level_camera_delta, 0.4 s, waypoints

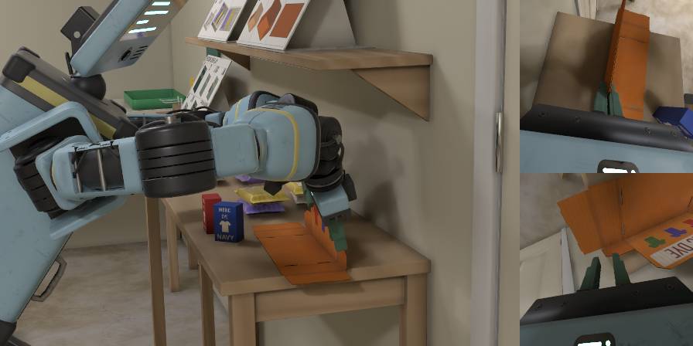R 121 395 1389, 21 91 36, -18 -33 93, 22. L 95 383 1636, 12 77 -63, -98 1 -18, 1. Base. Camera 461, -1 20 98, 100 3 0

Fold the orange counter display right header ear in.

R531531522500500500500 L500503500501500500499 B500500500
